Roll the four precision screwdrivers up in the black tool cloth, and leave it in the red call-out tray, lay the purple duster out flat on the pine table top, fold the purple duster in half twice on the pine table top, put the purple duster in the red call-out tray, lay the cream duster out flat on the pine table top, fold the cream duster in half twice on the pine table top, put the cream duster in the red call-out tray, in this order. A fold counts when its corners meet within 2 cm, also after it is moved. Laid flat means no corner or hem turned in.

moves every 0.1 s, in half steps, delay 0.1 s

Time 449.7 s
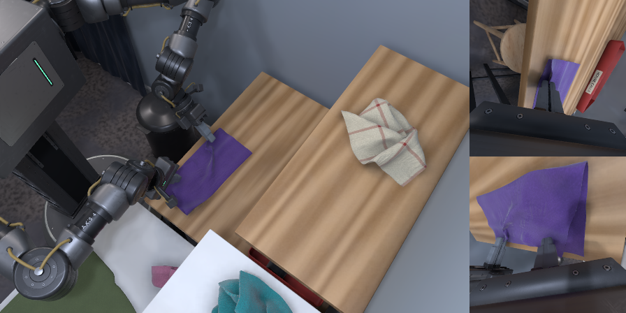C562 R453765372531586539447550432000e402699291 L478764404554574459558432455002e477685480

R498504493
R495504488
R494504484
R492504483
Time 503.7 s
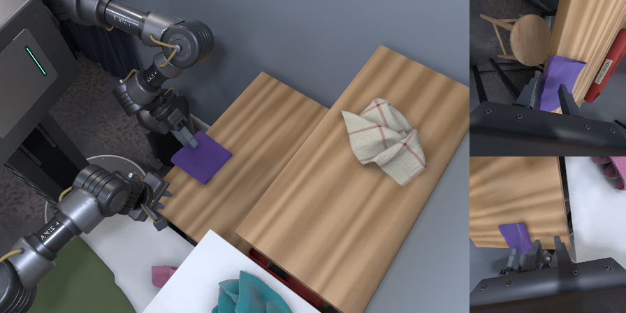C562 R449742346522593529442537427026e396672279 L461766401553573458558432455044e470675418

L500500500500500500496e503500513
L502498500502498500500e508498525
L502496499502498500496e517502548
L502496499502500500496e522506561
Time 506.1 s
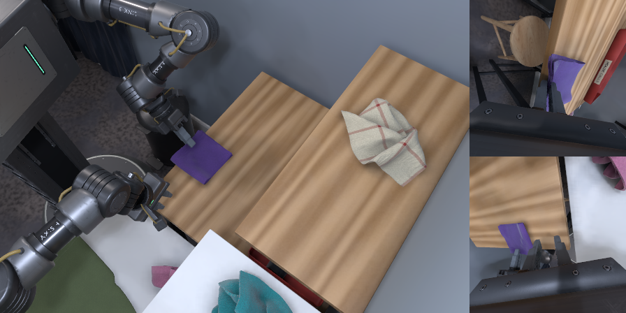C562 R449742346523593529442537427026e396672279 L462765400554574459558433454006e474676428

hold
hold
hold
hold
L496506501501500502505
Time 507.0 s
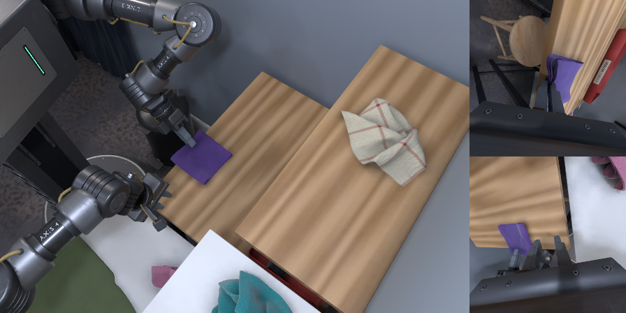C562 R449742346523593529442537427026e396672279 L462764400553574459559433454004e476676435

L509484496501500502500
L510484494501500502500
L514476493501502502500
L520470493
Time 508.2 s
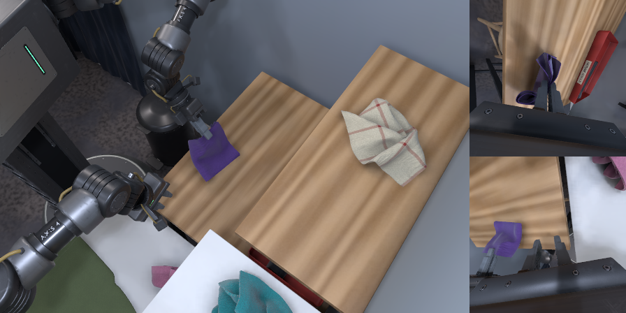C562 R449742346523593529442537427026e396672279 L479745396550577461561436453004e479664467

L554458489496500493500
L560458490494500492500
L561458489494500492500
L561458489494500492500e494488533
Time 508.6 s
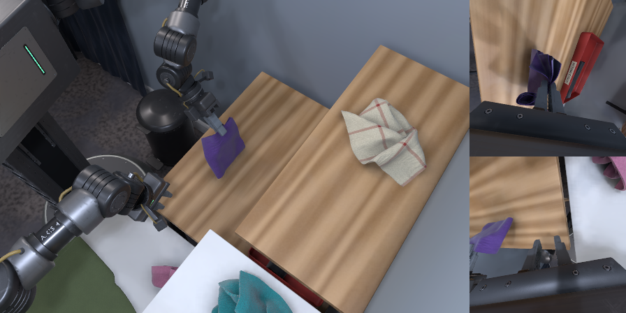C562 R449742346523593529442537427026e396672279 L490736394554573458558432455004e478662476

L561458489494500492500e493486529
L561460487494500492500
L564468485494500492500
L564476483492500490500
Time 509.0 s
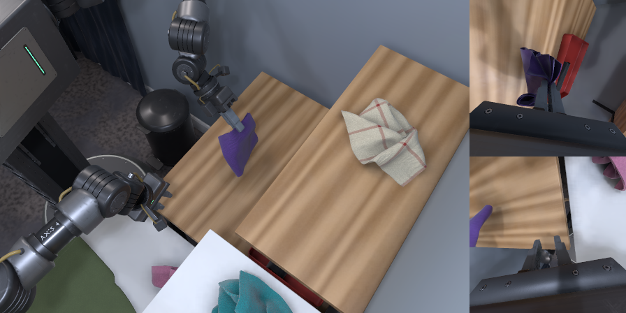C562 R449742346523593529442537427026e396672279 L503729391557569455554427458004e477661480

L567486482491500487500
L567490480489500487500
L567492478489500487500e503522505
L567492478489500487500e500522502
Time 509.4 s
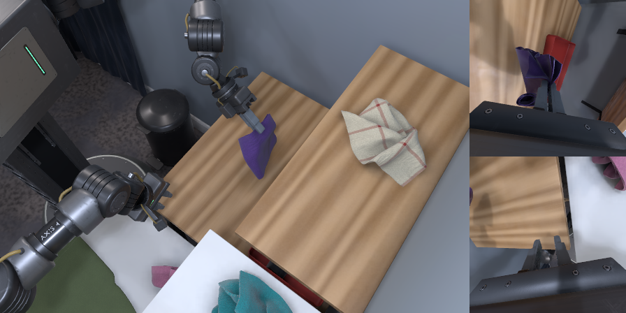C562 R449742346523593529442537427026e396672279 L517726387562561451548421463004e477665482

L566492477489500487500e499522498
L566494477489500487500e504522493
L552496480491500487500
L527498490
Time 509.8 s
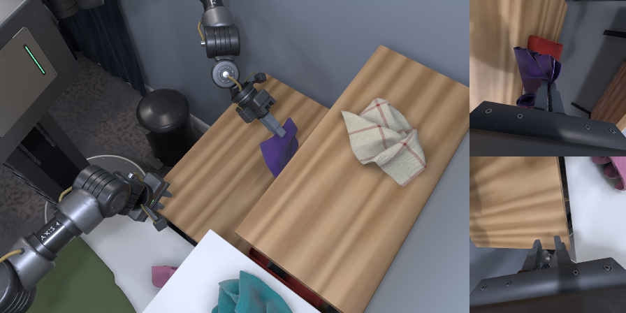C562 R449742346523593529442537427026e396672279 L529725383567553448542415468004e477668482

L505500497
hold
hold
hold
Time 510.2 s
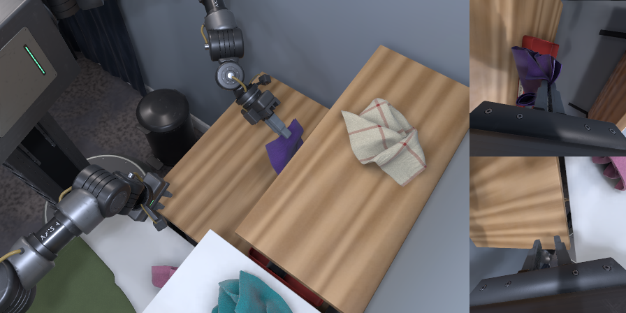C562 R449742346523593529442537427026e396672279 L531725382568551447540414469004e477669481

hold
hold
L498500500
hold
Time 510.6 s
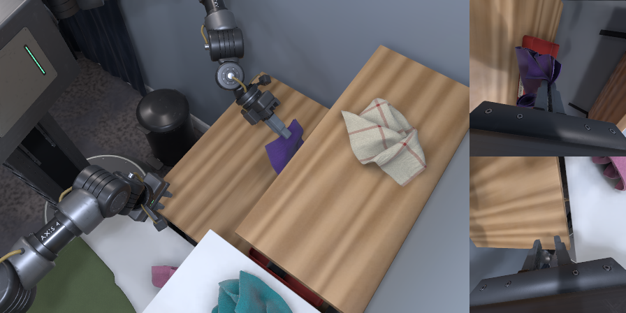C562 R449742346523593529442537427026e396672279 L531725382568551447540414469004e477669481

hold
hold
hold
hold
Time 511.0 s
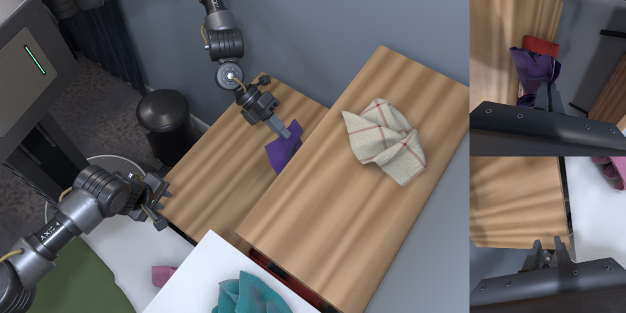C562 R449742346523593529442537427026e396672279 L531725382568551447540414469004e477670481

hold
hold
hold
hold
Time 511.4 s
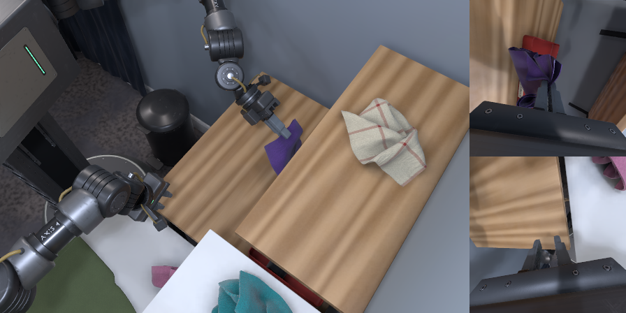C562 R449742346523593529442537427026e396672279 L531725382568551447540414469004e477670481

hold
hold
hold
hold
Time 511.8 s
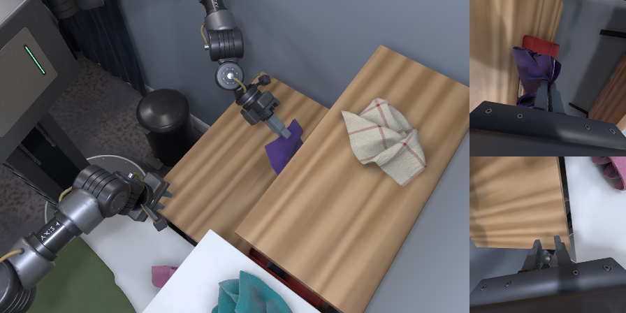C562 R449742346523593529442537427026e396672279 L531725382568551447540414469004e477670481

hold
hold
hold
hold
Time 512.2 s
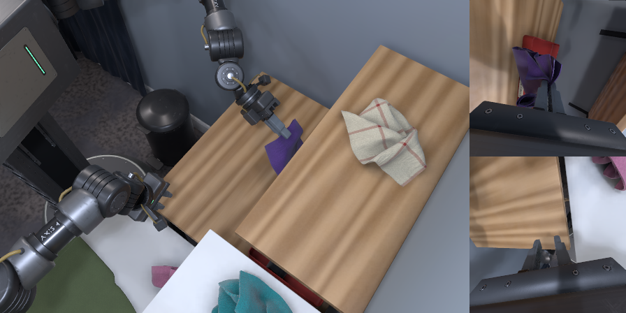C562 R449742346523593529442537427026e396672279 L531725382568551447540414469004e477670481

hold
hold
hold
L515494491490494506500
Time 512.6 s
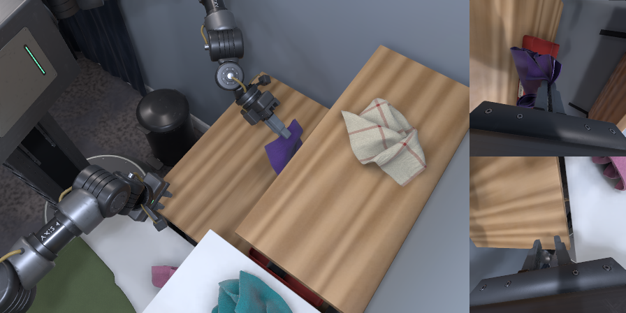C562 R449742346523593529442537427026e396672279 L531725382568551447540414469004e477670481

L530490481481490510500
L537488474476488513500
L537490474476486513500
L537488476478486513500
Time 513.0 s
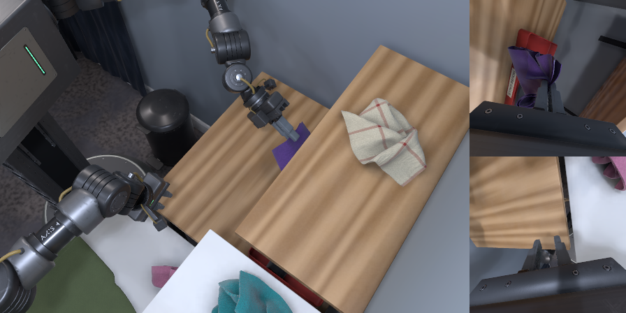C562 R449742346523593529442537427026e396672279 L538723378568549445549414485004e478672477

L536488478479486511500
L536488478477486511500
L537490476476486513500
L537488474476486513500e503506470
